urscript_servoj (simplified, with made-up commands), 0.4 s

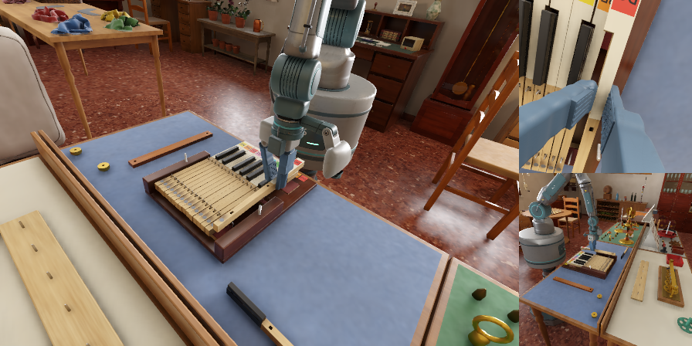R joints 0 37 130 5 12 12, 435 8 802, 1 2 -100, 28 96 2, 12. Torso joints 183. Base. Camera 920 119 1196, -76 -25 -60, -39 92 10
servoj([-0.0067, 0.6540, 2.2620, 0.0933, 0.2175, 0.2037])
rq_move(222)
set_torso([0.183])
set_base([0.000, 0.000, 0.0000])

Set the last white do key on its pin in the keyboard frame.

servoj([-0.0237, 0.6730, 2.2713, 0.1327, 0.1823, 0.2172])
rq_move(255)
set_base([0.000, 0.000, 0.0001])
